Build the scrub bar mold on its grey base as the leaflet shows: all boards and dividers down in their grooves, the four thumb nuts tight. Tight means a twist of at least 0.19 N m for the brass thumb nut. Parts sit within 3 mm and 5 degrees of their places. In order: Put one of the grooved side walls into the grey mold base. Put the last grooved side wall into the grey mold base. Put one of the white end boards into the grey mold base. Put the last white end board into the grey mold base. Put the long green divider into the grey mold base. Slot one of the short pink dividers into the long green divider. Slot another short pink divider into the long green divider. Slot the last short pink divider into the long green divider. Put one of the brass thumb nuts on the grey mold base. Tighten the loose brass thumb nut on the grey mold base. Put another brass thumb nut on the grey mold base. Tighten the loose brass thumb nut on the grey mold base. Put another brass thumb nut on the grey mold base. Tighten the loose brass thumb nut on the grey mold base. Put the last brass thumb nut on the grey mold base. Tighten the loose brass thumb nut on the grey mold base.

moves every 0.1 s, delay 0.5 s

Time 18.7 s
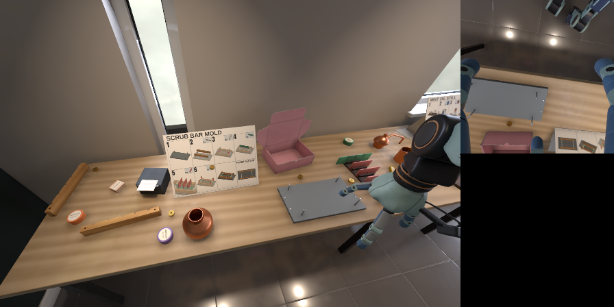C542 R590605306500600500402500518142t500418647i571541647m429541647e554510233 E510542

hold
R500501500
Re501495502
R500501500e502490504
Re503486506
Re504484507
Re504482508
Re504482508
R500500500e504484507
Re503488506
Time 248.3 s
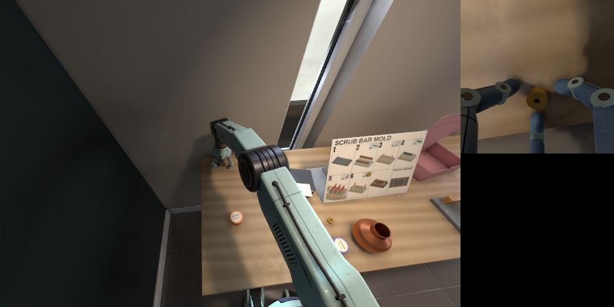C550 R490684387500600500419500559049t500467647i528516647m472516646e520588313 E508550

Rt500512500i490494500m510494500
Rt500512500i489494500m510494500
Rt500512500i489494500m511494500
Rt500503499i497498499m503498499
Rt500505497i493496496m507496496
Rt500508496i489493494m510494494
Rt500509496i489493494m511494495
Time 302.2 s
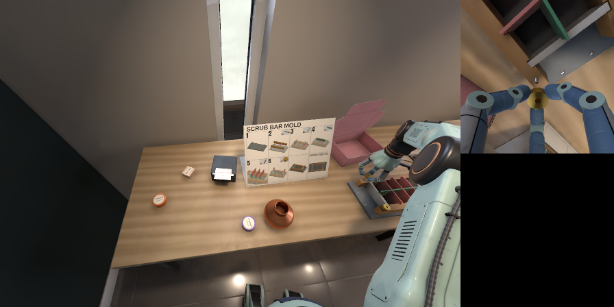C550 R655663356500600500413500450020t500482646i516509646m484509646e604565295 E508550

R501506500
R500506500
R500505500
R500505500
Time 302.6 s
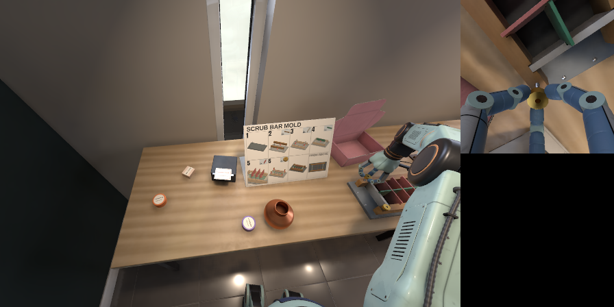C550 R656665356500600500416500446020t500482646i516509646m484509646e605566295 E508550

R500506500
R500504500
R500500500t500506498i491494496m507497497
Rt500507497i491493495m508496496
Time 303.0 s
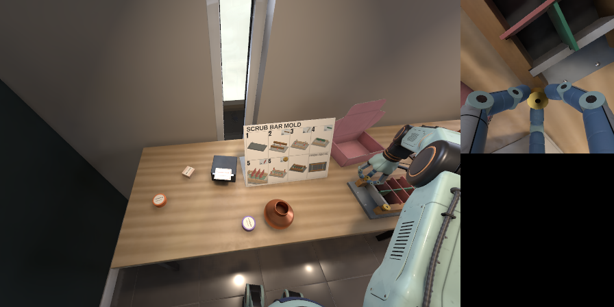C550 R657668355500600500417500444020t500482646i516509646m484509646e605568296 E508550

hold
Ri490493495
hold
hold
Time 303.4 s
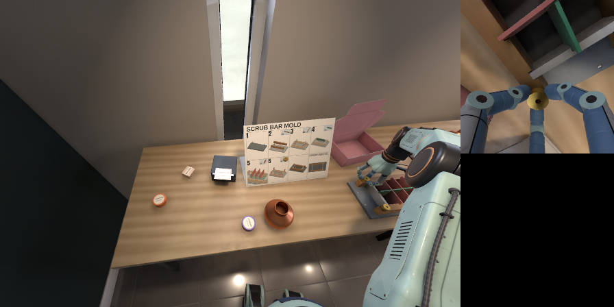C550 R657670356500600500417500444020t500482645i516509646m484509646e606569296 E508550

R499500500500522500500t500505498i492494496m506498498
R499500500500545499500
R500500500500553499500t500506497i490495495m506497497
R500500500500553500500t500508497i489495495m507496497
R500500500500554500500t500509496i487494494m509495496
R499500500500554500500
R499500500500553500500
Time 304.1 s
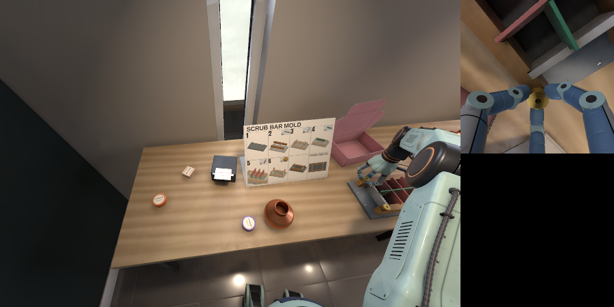C550 R657669355500600500410500456020t500482646i517508646m485509645e606569296 E508550

R499500500500554500500t500510496
R499500500500553500500
R499500501500554500500
R499500501500554500500
